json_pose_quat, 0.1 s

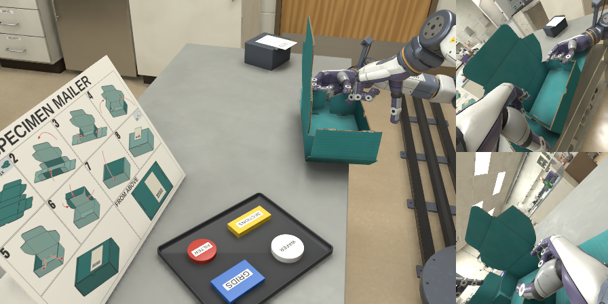R 596 -42 852, -6 100 4, 100 6 1, 41, tips 18 8 125, 17 84 125, 6 44 73, -10 40 65, -21 39 59. L 499 153 918, 4 -2 -100, -90 44 -4, 63, tips 15 6 124, 15 -100 126, 6 -43 74, -10 -40 66, -21 -39 60. Base. Camera 564 1030 1374, 23 -79 -57, -96 -28 0
{"right": {"position": [0.596, -0.042, 0.852], "rotation": [0.523, -0.474, -0.505, -0.497], "gripper": 0.041, "thumb": [0.018, 0.008, 0.125], "index": [0.017, 0.084, 0.125], "middle": [0.006, 0.044, 0.073], "ring": [-0.010, 0.040, 0.065], "little": [-0.021, 0.039, 0.059]}, "left": {"position": [0.499, 0.153, 0.918], "rotation": [0.011, -0.531, 0.847, -0.016], "gripper": 0.063, "thumb": [0.015, 0.006, 0.124], "index": [0.015, -0.100, 0.126], "middle": [0.006, -0.043, 0.074], "ring": [-0.010, -0.040, 0.066], "little": [-0.021, -0.039, 0.060]}, "base": [0.000, 0.000, 0.000]}

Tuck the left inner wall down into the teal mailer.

{"right": {"position": [0.597, -0.041, 0.846], "rotation": [0.524, -0.477, -0.504, -0.494], "gripper": 0.042, "thumb": [0.015, 0.008, 0.125], "index": [0.015, 0.086, 0.125], "middle": [0.006, 0.044, 0.072]}, "left": {"position": [0.488, 0.189, 0.932], "rotation": [0.017, -0.521, 0.853, -0.028], "gripper": 0.057, "thumb": [0.015, 0.002, 0.124], "index": [0.015, -0.098, 0.125], "ring": [-0.011, -0.040, 0.066]}}
